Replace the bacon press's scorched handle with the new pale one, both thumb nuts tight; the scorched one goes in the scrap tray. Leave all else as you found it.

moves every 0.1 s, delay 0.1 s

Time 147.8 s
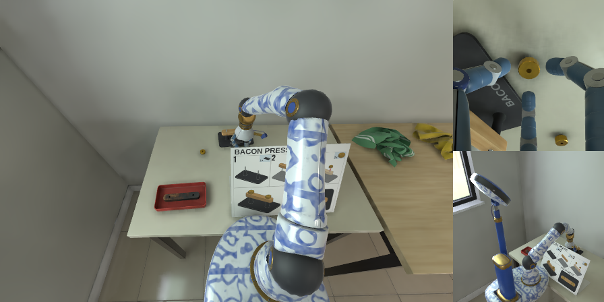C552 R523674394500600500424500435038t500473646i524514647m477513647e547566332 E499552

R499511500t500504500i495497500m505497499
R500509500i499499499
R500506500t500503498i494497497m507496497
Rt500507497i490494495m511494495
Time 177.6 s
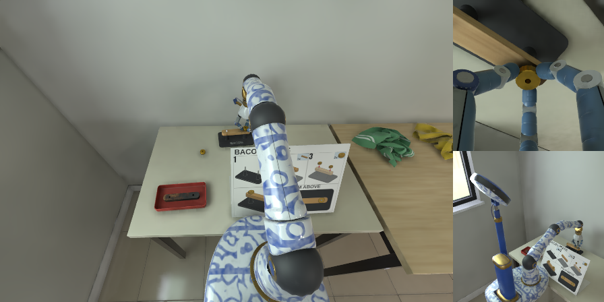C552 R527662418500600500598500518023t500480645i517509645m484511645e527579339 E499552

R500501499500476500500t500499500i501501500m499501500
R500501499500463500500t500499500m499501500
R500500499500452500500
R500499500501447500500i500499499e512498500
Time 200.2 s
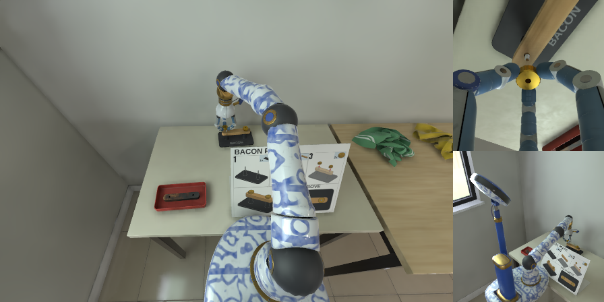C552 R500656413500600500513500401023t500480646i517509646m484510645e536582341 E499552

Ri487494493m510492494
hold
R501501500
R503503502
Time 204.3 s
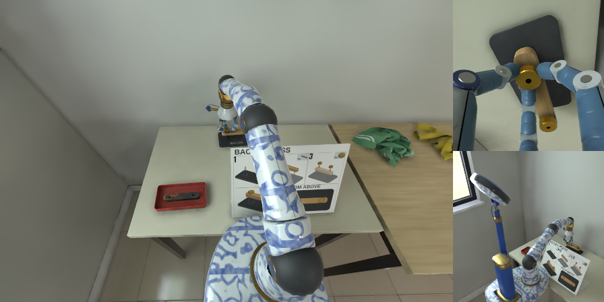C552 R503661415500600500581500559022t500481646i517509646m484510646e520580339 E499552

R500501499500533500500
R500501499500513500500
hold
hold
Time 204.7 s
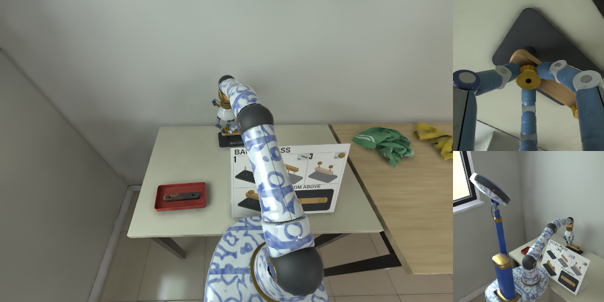C552 R503661415500600500597500523022t500481646i517509646m484510646e519579338 E499552

Rt500508497i489495495m508493495
R501501499499497500500t500503499i496498499m503497499
R500501499499488500500t500499500i501500500m499500500
R500501499500476500500t500499500i501501500m499501500
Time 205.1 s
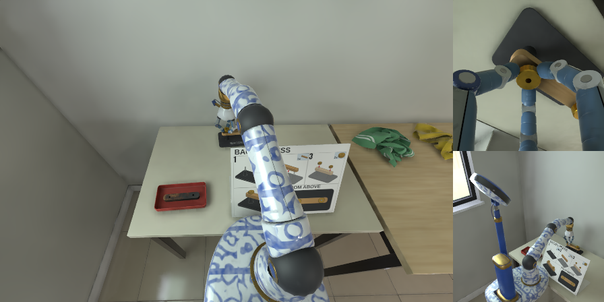C552 R503661415500600500597500526023t500480646i518509646m484510646e519580338 E499552

R500501499500462500500t500498500i501501500m499501500
R500501500500451500500t500498500i502500500m498501500
R500500500500446500500
R501499500501445500500m499501500
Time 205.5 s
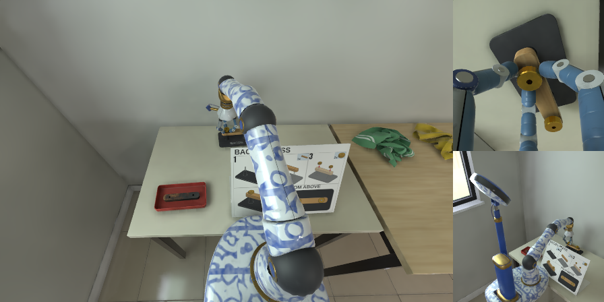C552 R502662415500600500566500575028t500478646i520511647m481511646e521580339 E499552

R501499500501445500500i501501500m499501500e512500502
R501499500500446500500t500499500m498501500
R500500500500446500500
R499499500500446500500t500498500i501501500
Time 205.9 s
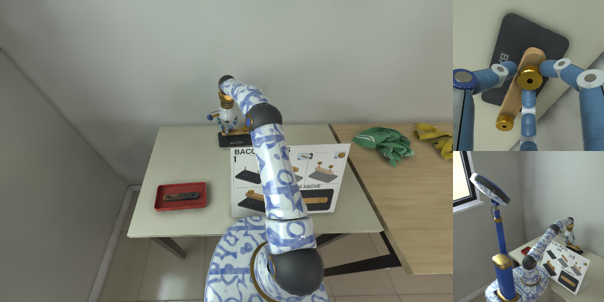C552 R503662415500600500482500598031t500476646i521512647m480512646e526580340 E499552

R500499500501445500500
R500500500501445500500
R500500500500446500500
R500500500500445500500m499500501
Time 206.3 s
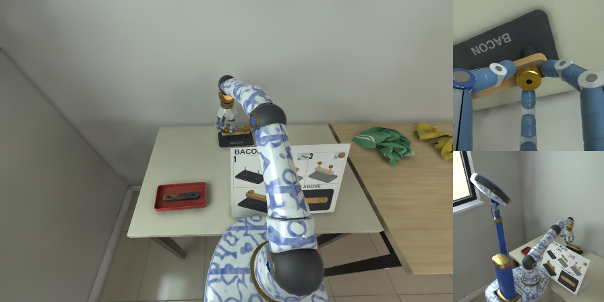C552 R502662415500600500423500564033t500475646i522512647m479512646e528580340 E499552

R500499500500445500500
R501499500501446500500
R500500500501445500500
R500500500501445500500
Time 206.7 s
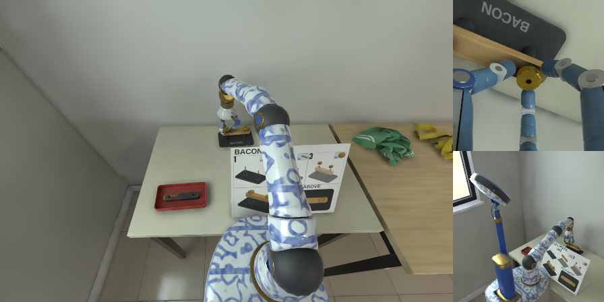C552 R502661415500600500401500489034t500475646i522512647m478512647e531582341 E499552

R500499500501446500500
R500499500501446500500
R500500500500446500500
R500500500500445499500
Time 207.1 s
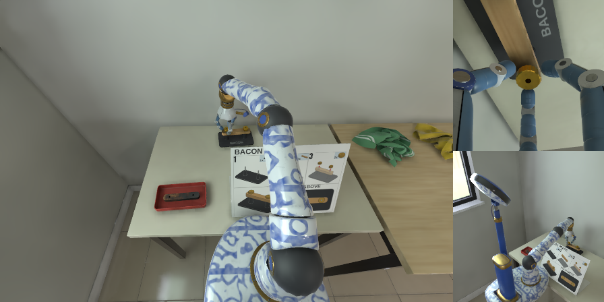C552 R502661415500600500438500421034t500475646i522512647m478512647e534583342 E499552

R500500500501445500500e508505502
R500500499501449500500
R501500500501468500500
hold
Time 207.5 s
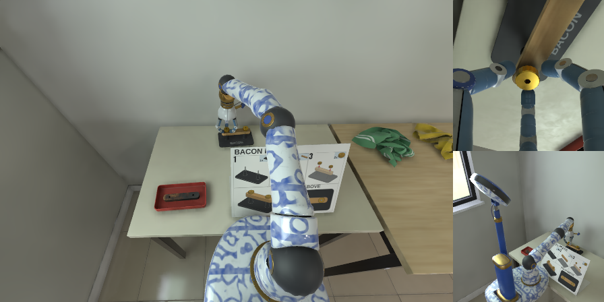C552 R502662415500600500512500401034t500475646i522512647m478512647e536586343 E499552

hold
R500499499500500500500
hold
R500500500t500502501i497499500m503499500
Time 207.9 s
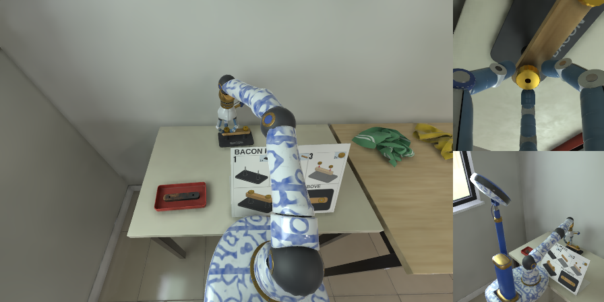C552 R502661415500600500513500401034t500475646i522512647m478512647e536585343 E499552

R500500500500501500500t500504501i495497500m505497500
R500500500500502500500t500504500m505497500
R500500500500502500500t500502499i498499499m503499499
R500500500500504500500t500506498i494496497m507496497
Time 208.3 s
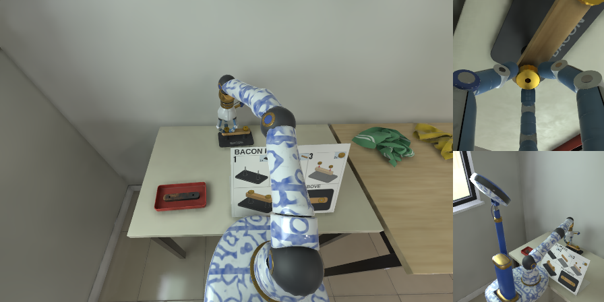C552 R502661415500600500512500401026t500478647i518510647m482510647e536585343 E499552

R500500500500512500500t500510496i488493494m512493494
R500499500500521500500t500513495i485491492m516491492
R500499500499536500500m515491492
R500499500499548500500i485493493
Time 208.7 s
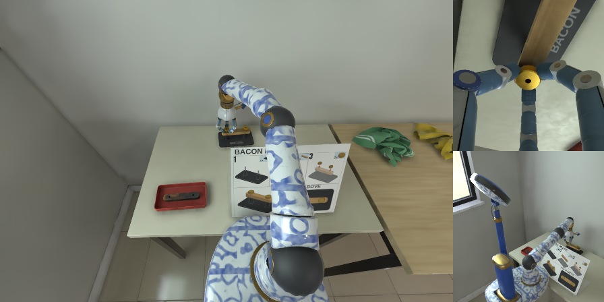C552 R502662415500600500480500402022t500481646i517509646m484510646e535585342 E499552

R500499499500553500500m514491492
R500499499500554500500
R500499499499555501500
R500500500499555501500
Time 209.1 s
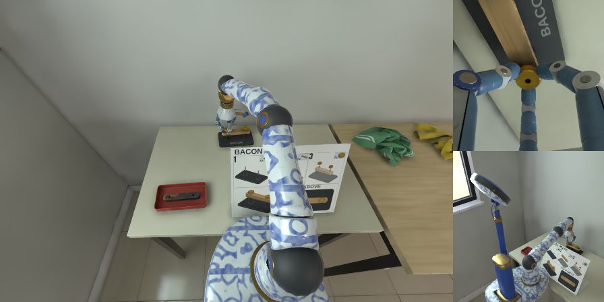C552 R502662415500600500417500445022t500481646i516509646m484509646e533583341 E499552

R501500499499555500500
R500499499499554500500
R500499499499555500500e496498499
R500500499499555500500
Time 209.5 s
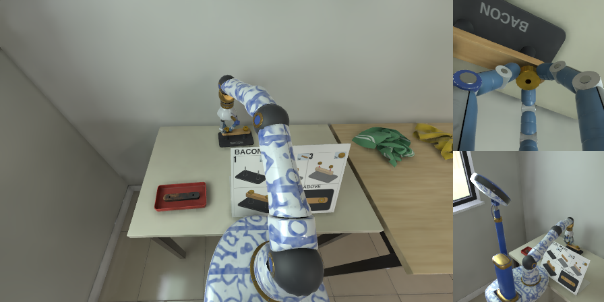C552 R502662415500600500401500511022t500481646i516510646m484509646e531582341 E499552

R501500499499555500500
R500500499500555500500
R500500499500555500500
R500500499499555500500
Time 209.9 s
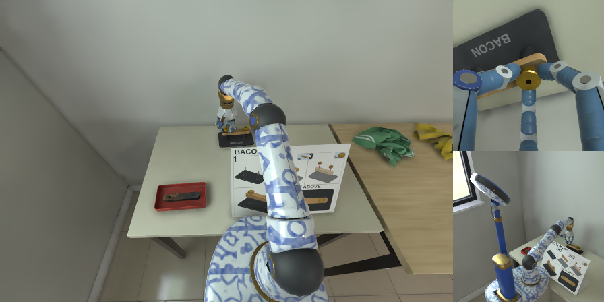C552 R502662415500600501447500585022t500481646i516510646m483510646e527580340 E499552

R501500500499555500500t500509496i487492493m514491493
R501500499499555500500
R501500499500554500500
R500500499500554500500
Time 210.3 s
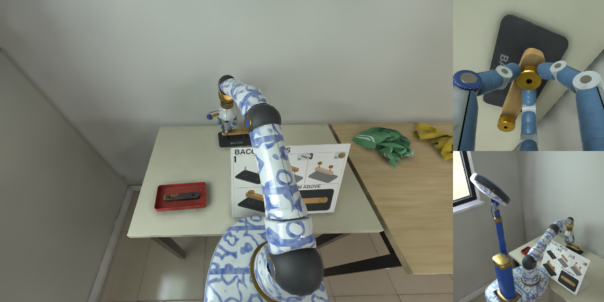C552 R502662415500600500515500599022t500482646i517510646m484510646e525580339 E499552

R500500499500555500500
R500500499499555500500
R501500499499555500500i486494493m512491493
R501501499500551500500
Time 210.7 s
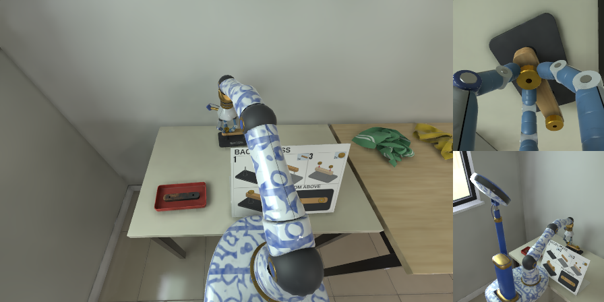C552 R502662415500600500581500558022t500481646i517509646m484510646e521580339 E499552

R501500499500533500500
Rt500510495i485493492
hold
Rt500511495i484493492m513491493
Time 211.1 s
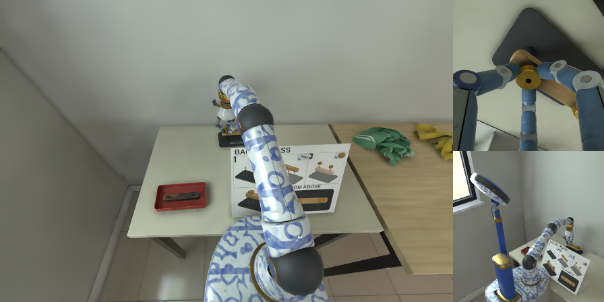C552 R503662415500600500597500523022t500481646i517509646m484509646e519580338 E499552

R500500499t500508497i488495495m510493495
Rt500503499i496498498m503498498
R500500499500497500500t500499500i501500500m499500500
R500500499500488500500t500499500i501501500m499501500
R501500499500476500500t500498500i501501500m499501500
R500500500500462500500t500498500i502501500m498501500
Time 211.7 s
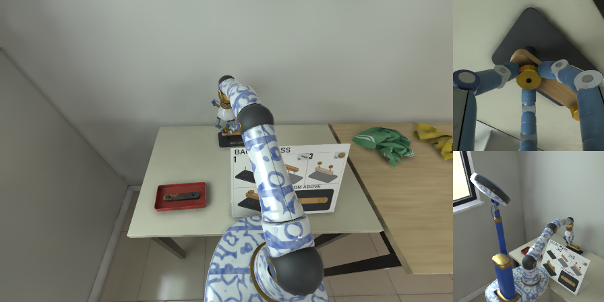C552 R503662415500600500595500530025t500479646i518511647m483510646e519580338 E499552

R500500500500452500500t500497500m497501500
R500500500501447500500i502500500m498501500
R501500500501445500500m498501500
R500499500500445500500m498501500
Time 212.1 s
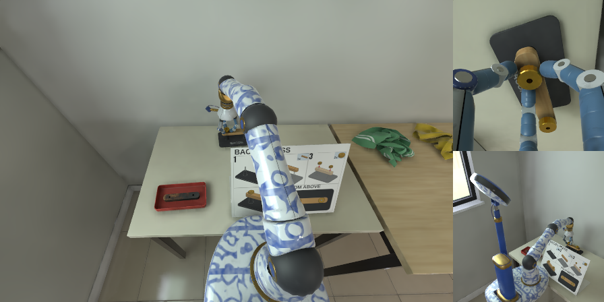C552 R503662415500600500559500581030t500476646i520512647m481511646e522579339 E499552

R500500500500445500500i501501500e511504504
R500500500500445500500t500499500
R501499500501446500500
R500499500501445500500
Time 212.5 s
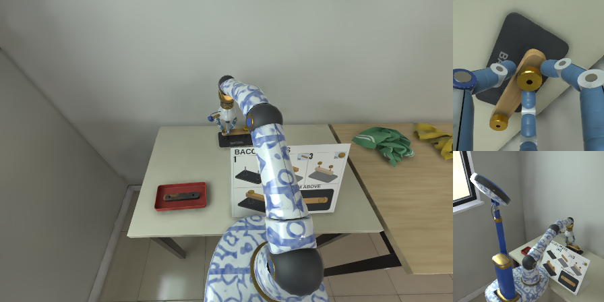C552 R502662415500600500482500598033t500476646i521512647m479512646e526580340 E499552

R500499500501446500500
R500500500500445500500
R500500500500445500500
R500500500501445500500
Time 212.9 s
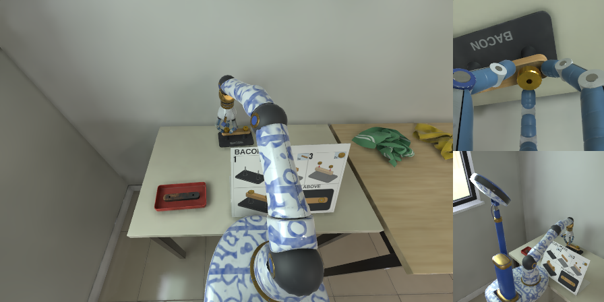C552 R502662415500600500417500556034t500475646i522513647m479512646e529581340 E499552

R501499500501446500500
R500499500501446499500
R500500500501445499500
R500500500500445500500
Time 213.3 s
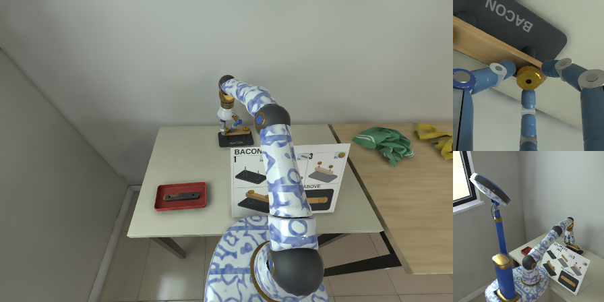C552 R502662415500600500402500479034t500475646i522513647m479512646e532582341 E499552

R500500500500445500500
R500500500501446500500
R500500500501446500500
R500499500501445500500e508505502
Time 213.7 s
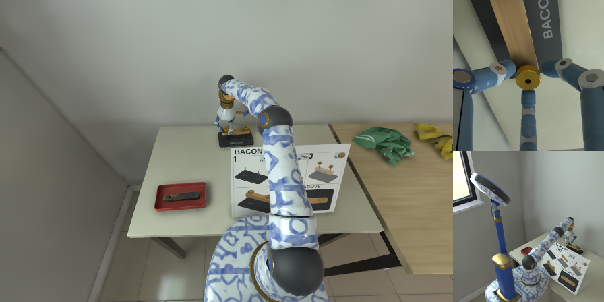C552 R502662415500600500447500415034t500475646i522513647m479512646e534584342 E499552

R500499500501449500500
R500500500500467500500
hold
R500500500
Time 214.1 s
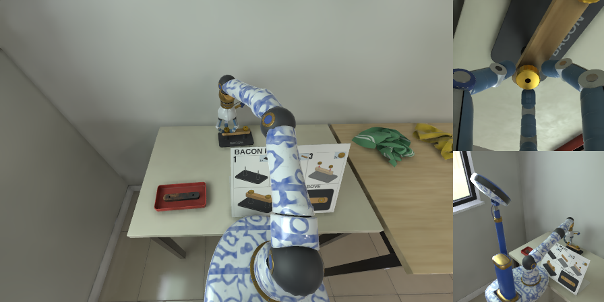C552 R502662415500600500512500401034t500475646i522513647m479512646e536586343 E499552

hold
Rt500503500i497498500m502499500
Rt500505500i496497500m504498500
R500500500500501500500i496497500
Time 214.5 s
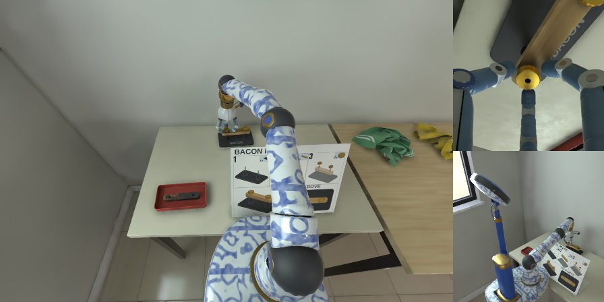C552 R502662415500600500513500401033t500475646i521512647m479512646e536586343 E499552

R500499500500502500500t500504500i496498500m504498500
R500500500500505500500t500503499i496498498m503498499
R500500500500512500500t500507497i491495495m508495496
R500500499500521500500t500511494i485492491m513492492
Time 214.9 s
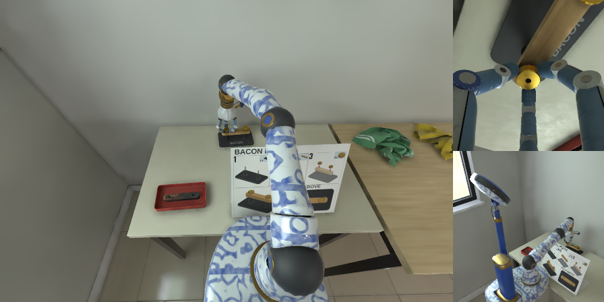C552 R502662415500600500509500400025t500479647i518510647m482511647e536586343 E499552

R500499499500535500500i486492493
R500499500500548500500t500510495i487493493
R500499500499554500500
R500499500499555500500
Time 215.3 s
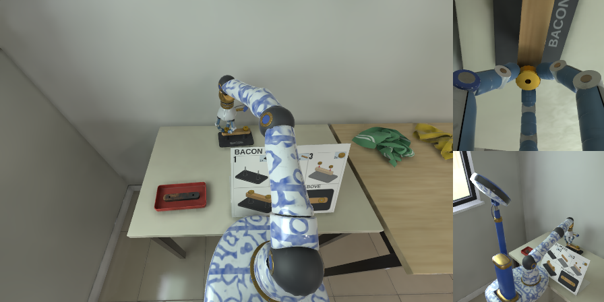C552 R502662415500600500453500412023t500480646i517509646m484510645e534584342 E499552

R500499500499555500500m512492494
R500499499500555500500
R500499499500555500500
R500499500499554500500
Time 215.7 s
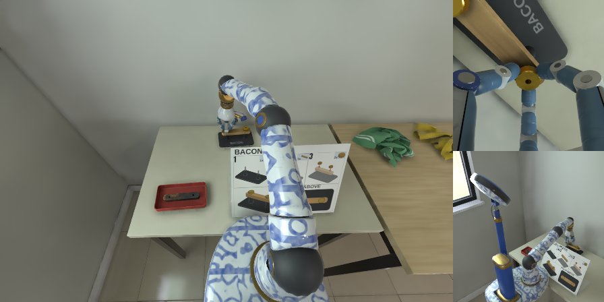C552 R502662415500600500407500463023t500480646i517509646m483510645e532583341 E499552

R500499500499554500500e496499498
R500499499499555500500
R501499499500555500500
R500499499500555500500
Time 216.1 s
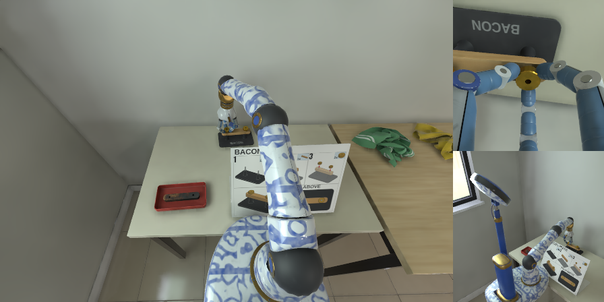C552 R502662415500600500413500550023t500481645i516509645m483510646e529581340 E499552

R500499499499555500500
R501499500499555501500
R501499500500554500500
R501499499500555500500
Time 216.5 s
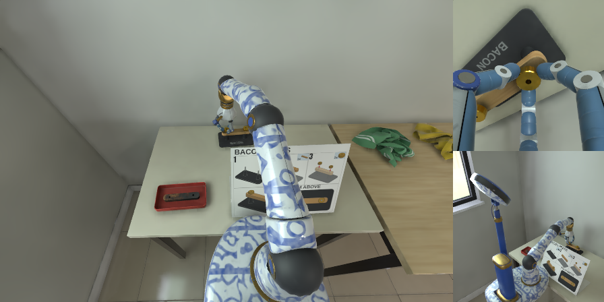C552 R502662415500600500475500597023t500481645i517509646m483510646e526581340 E499552

R500500499499555500500
R500500499499554500500
R501500499500555500500
R501500499500554500500
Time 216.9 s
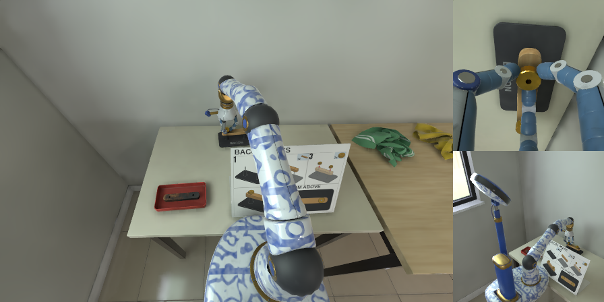C552 R502662415500600500552500585022t500481645i517509646m484510646e522580339 E499552

R501500499499555500500
R500500499499551500500
R500500499500532500500
R500500499500512500500
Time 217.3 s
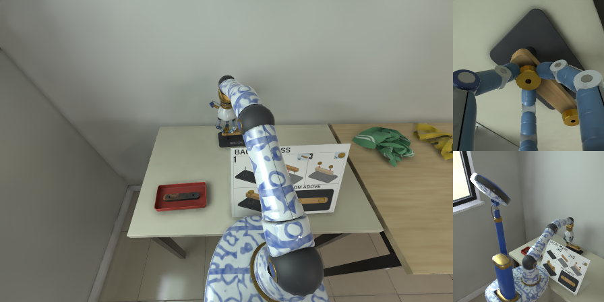C552 R503662415500600500594500533022t500481645i517509646m484510645e520580338 E499552

hold
R500500499500500500500
hold
hold
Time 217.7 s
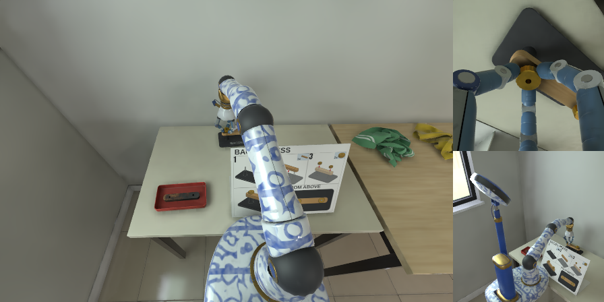C552 R503662415500600500597500523022t500481645i517509646m484510645e519580338 E499552

R500500499500499500500t500507497i490495495m508494495
R500499499500497500500t500502499i496498499m503498499
R500499499500488500500t500499500i501500500m499500500
R500500499500476500500t500499500i501500500m499501500
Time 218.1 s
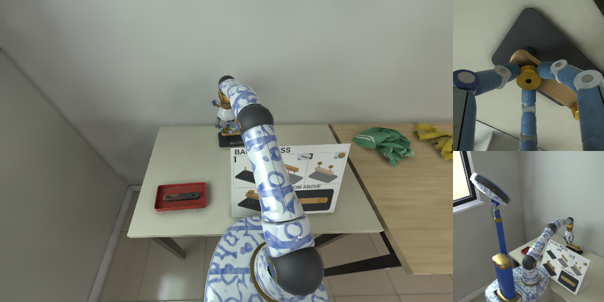C552 R503662415500600500597500526024t500480646i518510646m483510646e519580338 E499552

R500500500500462500500t500498500i501500500m499501500
R500500500500451500500t500498500i501500499m499501500
R500499500501447500500m499501500
R501499500501446500500m499501500
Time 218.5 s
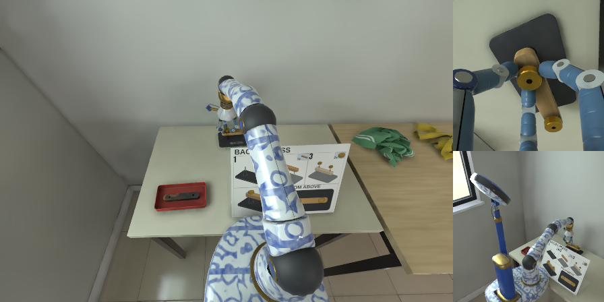C552 R503662415500600500566500575028t500478646i519511646m482511646e521580339 E499552

R500499500500445500500e512503503
R500500500500445500500
R500500500500445500500
R500499500500445500500i501501500m499501500
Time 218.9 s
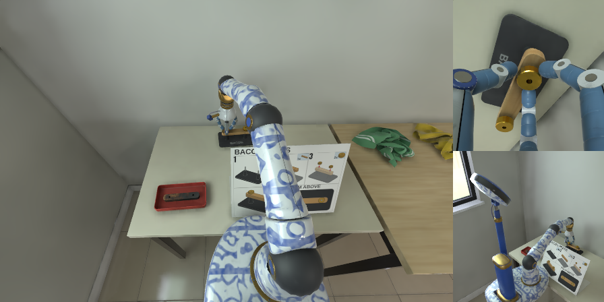C552 R502662415500600500492500600029t500477646i520511645m481511646e525580340 E499552

R500500500500445500500t500499501i501501501
R500500500501446500500m498501501
R500500500501446500500t500498501i501501501
R500499500500445500500t500499500
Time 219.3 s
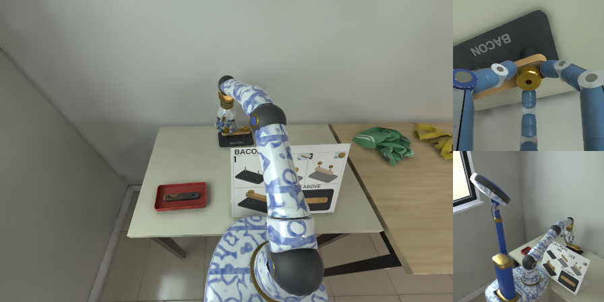C552 R502662415500600500423500564032t500476647i521512646m480512646e528581340 E499552

R500500500500446500500
R500500500501445500500
R500499500501446500500
R500499500500446500500
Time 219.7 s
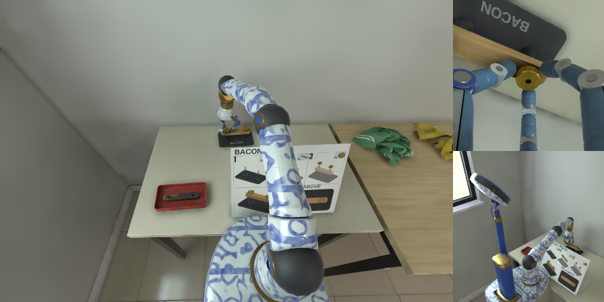C552 R502662415500600500402500479033t500475646i521512646m479513647e532582341 E499552

R500500500500445500500
R500500500501445500500
R501500499501445500500
R501500500501445500500
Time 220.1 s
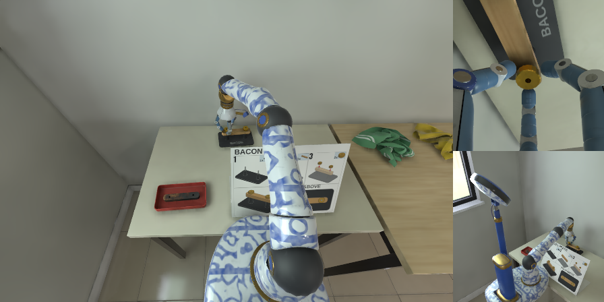C552 R502662415500600500447500415033t500475646i521512646m479513647e534584342 E499552

R500500500501445500500
R499499500501449500500
R500499500500468500500e505505501
R500500500500488500500
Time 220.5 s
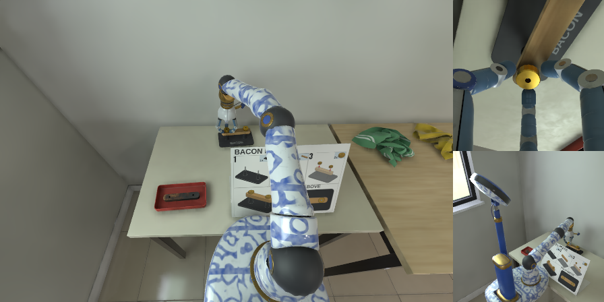C552 R502662415500600500509500400033t500475646i521512646m479513647e536585343 E499552

hold
hold
Rt500502500i498499500m502498500
R500499500500502500500t500505500i496498500m504497500
R500499500500503500500m504497500
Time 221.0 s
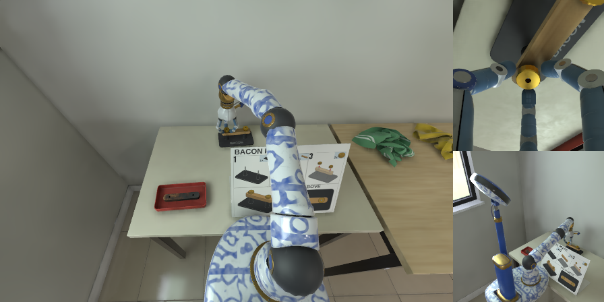C552 R502662415500600500513500401032t500476646i521512646m479512647e536586343 E499552

R500500500500504500500t500501500i499500500m501499500
R500500500500511500500t500503498i495497497m505497497
R500500500500521500500t500508496i490494494m511494494
R500500499500536500500t500511495i486492493m514492493
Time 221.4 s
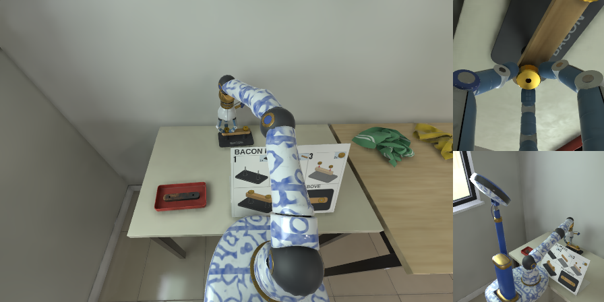C552 R502662415500600500500500400025t500479646i518510646m483510646e536586343 E499552

R500499499499548500500
R500499500499553500500i487494494
R501499500499555500500i487495494m511492494
R501499500500555500500
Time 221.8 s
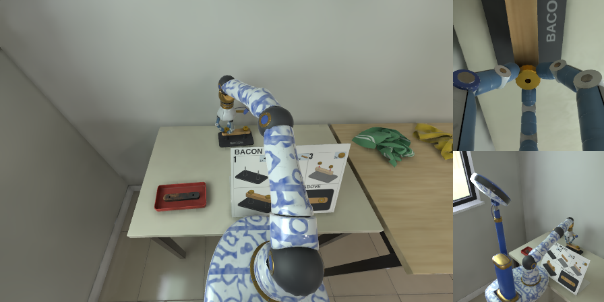C552 R502662415500600500437500423022t500480645i517509645m484510646e534584342 E499552

R500499500500555500500
R500499499499554500500
R500499499499554500500
R501499499499554500500
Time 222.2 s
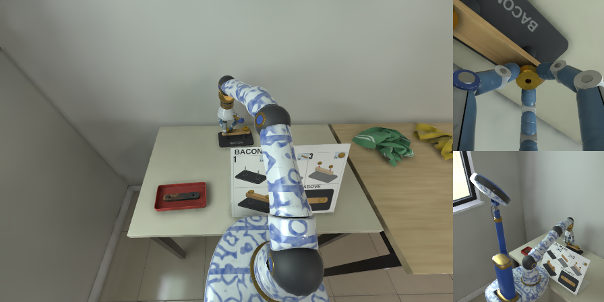C552 R502662415500600500400500492022t500481645i516509645m484509646e531582341 E499552

R501499499499555500500
R500500499499555500500e496499499
R500500499500555500500
R500500499500555500500m512491493
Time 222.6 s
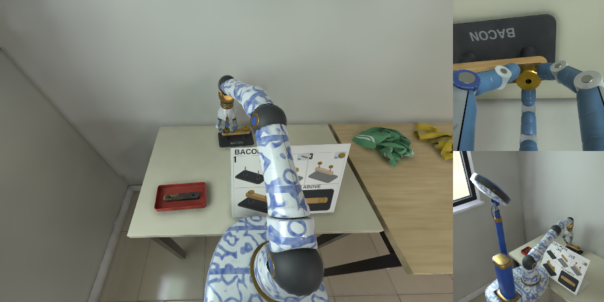C552 R502662415500600500418500558022t500481645i516510645m484510646e529581340 E499552

R500500499499555500500
R500500499499555501500
R500500499499555500500
R501500499499554500500
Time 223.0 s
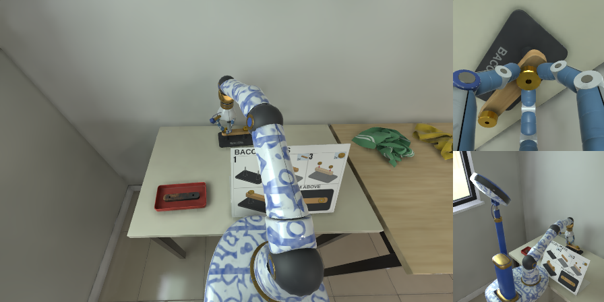C552 R502662415500600500495500600022t500481645i516510645m484510646e525581340 E499552

R500500499500554500500
R500500499500555500500
R500500499499555500500
R501500499499554500500
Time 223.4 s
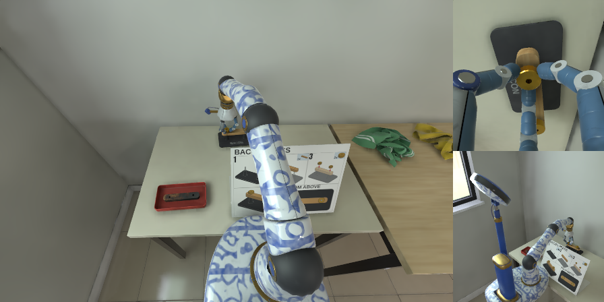C552 R502662415500600500568500573022t500481645i517510645m484510645e522580339 E499552

R500500499500550500500
R500500499500533500500
R500500499500513500500
hold
